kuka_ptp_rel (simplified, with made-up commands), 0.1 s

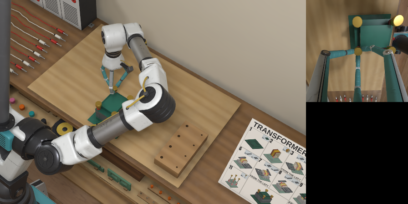R joints -31 144 57 104 -58 79 85, 525 -97 918, 0 0 -100, -86 51 0, 17, tips 0 -14 197, 20 8 199, -5 7 197. Torso joints 162. Base. Camera -334 -824 2343, 51 31 -80, 60 -80 6

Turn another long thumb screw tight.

GRIP(43.3)
